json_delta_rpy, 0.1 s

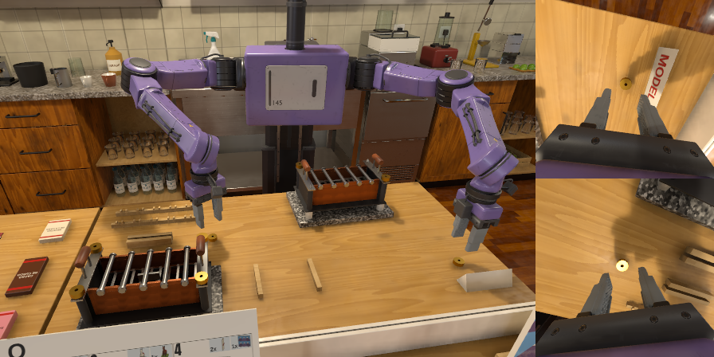R 503 -259 79, 0 0 -100, 61 -79 0, 44. L 607 388 83, 0 0 -100, 99 13 0, 44. Base. Camera 1268 -112 636, -87 1 -49, 2 100 0

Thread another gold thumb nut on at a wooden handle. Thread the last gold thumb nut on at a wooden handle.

{}
